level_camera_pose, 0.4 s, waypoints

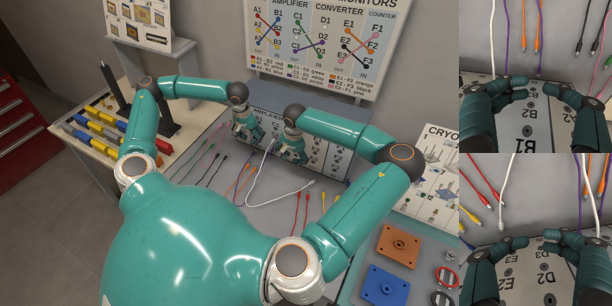R 146 770 646, 3 99 12, -77 -6 64, 18, tips 0 -18 130, 12 17 130, -12 18 131. L 4 749 740, 12 99 8, -85 6 52, 19, tips 0 19 130, 12 -17 131, -12 -17 131. Base. Camera 868, -7 74 67, 100 10 0
R536692411503599512423494564018t500500500i500500500m500500500 L501687435512599508415506552019t500500500i500500500m500500500 B500500500

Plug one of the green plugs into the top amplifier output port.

R506684426497599515417490555018 L474702448518598505412514545019
